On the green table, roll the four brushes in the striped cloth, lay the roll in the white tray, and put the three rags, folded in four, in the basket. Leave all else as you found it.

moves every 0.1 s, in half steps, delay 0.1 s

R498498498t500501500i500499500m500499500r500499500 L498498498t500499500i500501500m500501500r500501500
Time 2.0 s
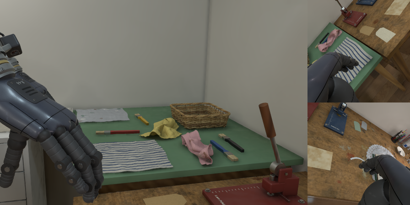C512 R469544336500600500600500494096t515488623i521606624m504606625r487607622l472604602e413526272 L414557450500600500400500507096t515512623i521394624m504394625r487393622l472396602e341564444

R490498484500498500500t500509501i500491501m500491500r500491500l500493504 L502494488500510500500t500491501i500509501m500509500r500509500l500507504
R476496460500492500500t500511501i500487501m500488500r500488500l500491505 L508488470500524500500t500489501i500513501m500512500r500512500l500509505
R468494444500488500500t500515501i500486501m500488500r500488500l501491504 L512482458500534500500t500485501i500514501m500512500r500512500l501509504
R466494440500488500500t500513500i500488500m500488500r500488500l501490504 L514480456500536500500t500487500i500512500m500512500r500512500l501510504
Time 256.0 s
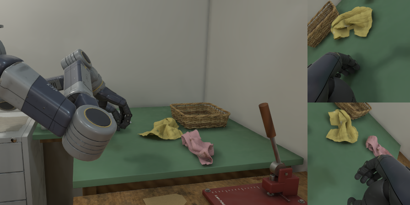C512 R468568480500600504588498548038t515520624i521574626m504574625r488575622l473576609e467547395 L452591541502600500401502485080t515501624i521406625m504406625r488405621l473407608e350560541

L498472500
L496472508t500493500i500506500m500504500r500504500l499505501
L492474530498502500500t500485500i500513500m500512500r500512500l499506501
L484474554496504500500i500513500m500512500r500512500l500505501
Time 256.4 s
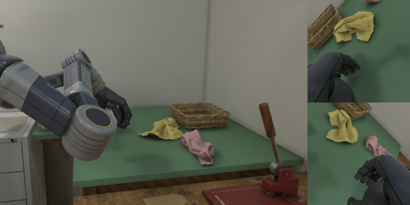C512 R468568480500600504588498548038t515520624i521574626m504574625r488575622l473576609e467547395 L452586542502600500401502485074t515497624i521409625m504408625r488407621l473411609e350557544

L482476566496504498500t500494500i500506500m500510500r500511500
L482476568498504498500t500497500i500504500r500505500l499498499
L482476566498504500500t500497500m500501500r500503500l499501498
L482476566496504500500t500498500m500501500l499495498e492472522
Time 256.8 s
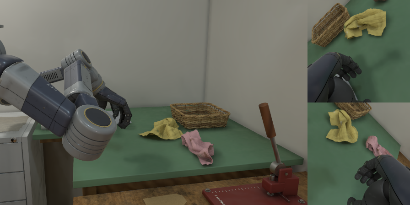C512 R468568480500600504588498548038t515520624i521574626m504574625r488575622l473576609e467547395 L448580556502600498401502488052t515487624i521419625m504420625r488419622l473417611e348553547

L482476566496506500500t500495500i500503500m500502500l499501498
L482476562t500500501i501500500m500501500
L488484536498502500500l500503500
L496494510i500499500
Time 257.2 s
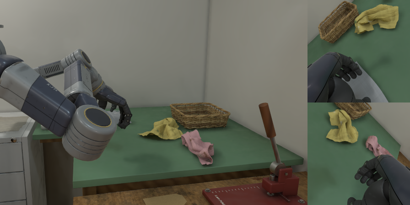C512 R468568480500600504588498548038t515520624i521574626m504574625r488575622l473576609e467547395 L445576569502600495400502491048t515484624i521421625m504421625r488420622l472418609e347548551

Lt500501500
hold
L498502498t500504500i500496500m500496500r500496500l500496500
L498514500502498500500t500510500i500490500m500490500r500490500l500490499
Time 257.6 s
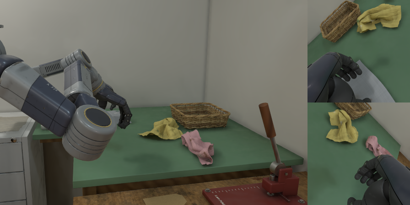C512 R468568480500600504588498548038t515520624i521574626m504574625r488575622l473576609e467547395 L445576570502600495400502491050t515486625i521421625m504421625r488420622l472418609e347548551

L498526500504496500500
L498532500506494500500
L498534500506492500500
L498534500504494502500
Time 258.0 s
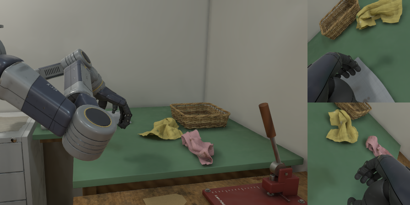C512 R468568480500600504588498548038t515520624i521574626m504574625r488575622l473576609e467547395 L444581570502600498401502488069t515495625i521411625m504411625r488410622l472408608e346552549

L498532500504494502500
L500524500
L500518498
L498514498
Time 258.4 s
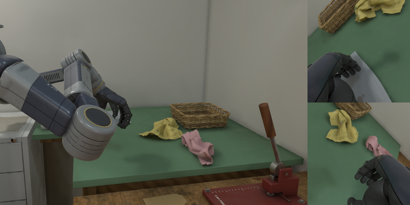C512 R468568480500600504588498548038t515520624i521574626m504574625r488575622l473576609e467547395 L444587570501600500401501484069t515495625i521411625m504411625r488410622l472408608e345554547

L498514498
L498514498
L498512498
L498506498
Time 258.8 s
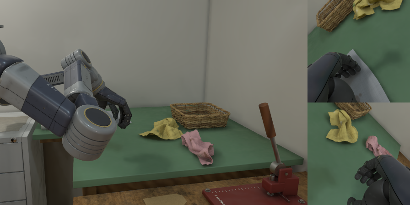C512 R468568480500600504588498548038t515520624i521574626m504574625r488575622l473576609e467547395 L444591570501600500401501484069t515495625i521411625m504411625r488410622l472408608e345555546

hold
hold
L502502490e500496502
L504502480
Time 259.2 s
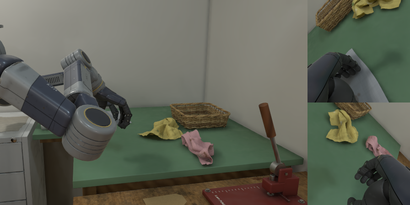C512 R468568480500600504588498548038t515520624i521574626m504574625r488575622l473576609e467547395 L444592570501600500401501484069t515496625i521411625m504411625r488410622l472408608e345556546

L506500470m500499500
L508500462
L508502460t502500499
L508502460
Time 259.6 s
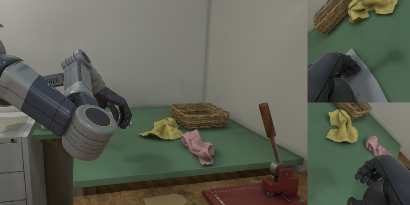C512 R468568480500600504588498548038t515520624i521574626m504574625r488575622l473576609e467547395 L446592564501600500401501484070t514496624i521411625m504411625r488410622l472408608e345556545

L508500460t502500500
L508500460
L508500460
L508500460
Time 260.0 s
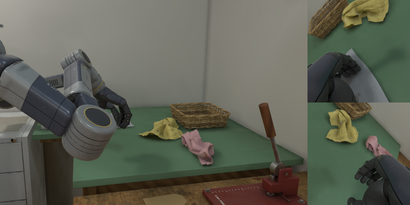C512 R468568480500600504588498548038t515520624i521574626m504574625r488575622l473576609e467547395 L449592555501600500401501484070t515496624i521411625m504411625r488410622l472408608e347558543

L508500460m500500501
L506500462e506502498
L506500468
L504502476
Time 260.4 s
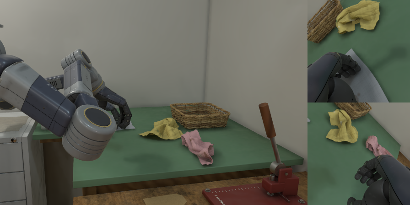C512 R468568480500600504588498548038t515520624i521574626m504574625r488575622l473576609e467547395 L450591548501600500401501484070t515496624i521411625m504411626r488410622l472408608e348559542

L502502484
Lt499500500
hold
hold
L498492500
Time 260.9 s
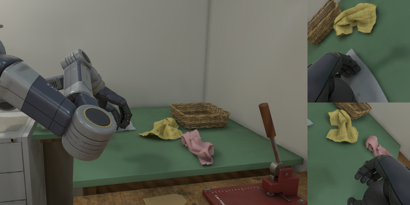C512 R468568480500600504588498548038t515520624i521574626m504574625r488575622l473576609e467547395 L451591545501600500401501484070t515496624i521411625m504411626r488410622l472408608e349560542

L498482502m501499500
L498476502
R496500506t500499500m500501500l500501500 L496476506t500495500i500505500m500504499r500504500l500506501
R488504540 L490480530500502500500t500487500i500513500m500512499r500512500l500514501
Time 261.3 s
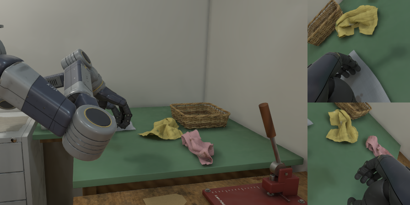C512 R468568480500600504588498548038t515520624i521574626m504574625r488575622l473576609e467547395 L451588546501600500401501485070t515496624i521411625m505410626r488410622l472408608e349559543

R480510576500502500500 L484484558498504500500i500513500m500512500r500512500l500513500
R474514594 L480488572496504498500t500495500i500502500r500507500l500504500
R474514598502502500500e502488594 L480488572496504498500t500496500i500502500m499500500r500505500l500502500
R474514596e496484590 L480488568498504500500t500499500i500503500m500503500
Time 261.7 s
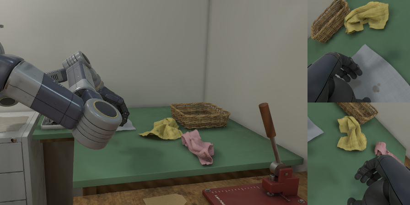C512 R463571496499600504588499547039t515520624i521574626m504574625r488575622l473576609e468547410 L447585558502600498401501487048t515485624i521421625m504422625r488422622l472421609e347556545

R476514592e488486586 L482486566498504500500t500497500m500504500
R476514592504502500500e480488584 L480488566498506498500t500497500i500502500m500502500
R476514594e476486584 L480488566498506498500t501489498i500504499m500503499
R476514594e470486582 L482488568496504500500t500498500i500501500m500501500
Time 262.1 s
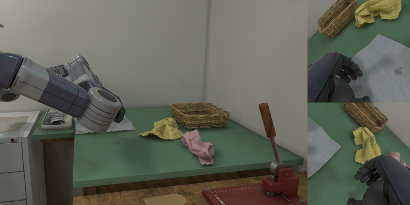C512 R458574517499600505589498546039t515520624i521574626m504574625r488575622l473576609e466544430 L443583573502600496400502491041t515481624i521425625m504425625r488425622l472423609e346552548

R476512594502502500500e466482580 L482488568496504500500t501493499i500504500m500503500
R476512592e460480578 L482486566498504500500t500504501i500498501m500500501
R478512586504500500500e458480570 L482488560498504500500
R486508552504500500500 L490490536i500498500m500499500
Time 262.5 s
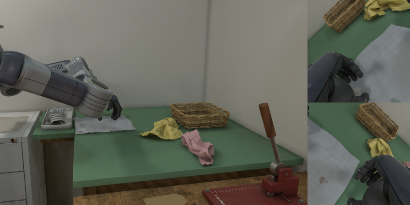C512 R452578538499600506589499545039t515520624i521574626m504574625r488575622l473576609e458539448 L439580588502600493400501494035t515477624i521427625m504427625r488425622l472423609e347546552

hold
R502498496 Lt500501500
L500498494
hold
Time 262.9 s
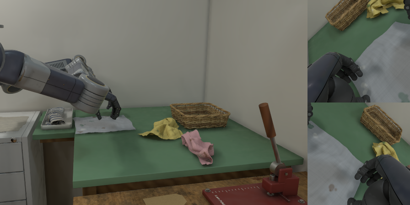C512 R451578543499600507589498545039t515520624i521574626m504574625r488575622l473576609e454538453 L438580591502600493400502495039t515480624i521426625m504426625r488425622l472423609e349544553

hold
L498500500
R500498500
hold
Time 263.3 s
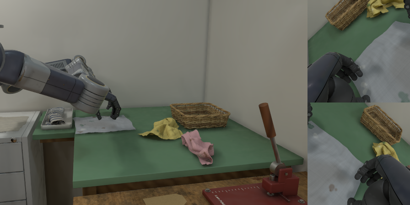C512 R451578543499600507589498545039t515520624i521574626m504574625r488575622l473576609e454538453 L438580591502600493400501495039t515480624i521426625m504426625r488425622l472423609e348544553

hold
hold
R498508500 L498506494
R498518504500498500500 L496514492502498498500
R498524506 L494518492
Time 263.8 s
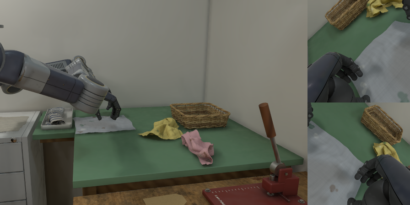C512 R451580544499600507589498545039t515520624i521574626m504574625r488575622l473576609e454538453 L438581591502600493400502495039t515480624i521426625m504426625r488425622l472423609e348544553

R498522508502498498500 L494516494500498498500
R498520506502498498500 L496516492500498498500
R498520506502498498500 L496516492500498498500
R496522506500498498500 L496518492500498498500
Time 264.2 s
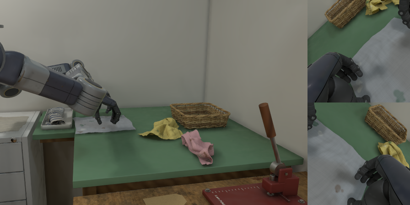C512 R451585546499600508588497547039t515520624i521574626m504574625r488575622l473577609e452540454 L437585590504600493400503493039t515480624i521426625m504426625r488425622l472423609e346548551

R496522506500498498500 L496516492
R500516504 L498514494500498500500
R500512500502498500500 L498512498
R500510498 L500512498e500496502
